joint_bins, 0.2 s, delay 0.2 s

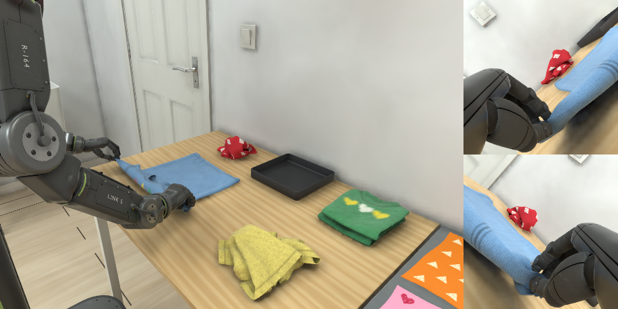R joints -18 25 -23 70 0 28 15, 343 -202 802, 51 24 -82, 74 36 57, 0, tips 12 38 102, 18 49 105, 3 50 105, -10 43 102, -24 45 92. L joints -25 12 -2 72 -30 32 32, 323 211 803, 54 -20 -82, -77 28 -58, 0, tips 12 -38 102, 19 -48 105, 3 -46 104, -10 -42 102, -24 -44 92. Torso joints 936. Base. Camera -44 -885 1311, 58 70 -42, 77 -64 -1

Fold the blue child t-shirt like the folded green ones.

128 128 128 128 128 128 128 0 128 128 128 128 128 128 128 128 128 128 128 128 128 128 128 128 128 128 128 128 128 128 0 128 128 128 128 128 128 128 128 128 128 128 128 128 128 128 128 128 128 128
